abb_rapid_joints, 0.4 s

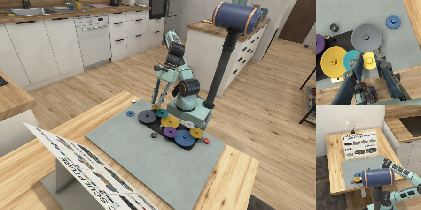R joints -58 -54 -35 137 135 -71 43, 322 -65 855, 46 -3 -89, -9 -100 -1, 27. Torso joints 56. Base. Camera 931 282 1372, -69 -38 -61, -54 84 9
MoveAbsJ [-57.9,-54.4,-34.8,136.8,134.9,-70.9,42.8], vmax, fine, tool0;
g_MoveTo 26.7;
Set_torso [55.6];
Set_base [0.0,0.0,0.0];

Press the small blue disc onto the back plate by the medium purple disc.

MoveAbsJ [-59.8,-51.3,-42.0,128.1,131.8,-71.7,39.6], vmax, fine, tool0;
g_MoveTo 33.7;
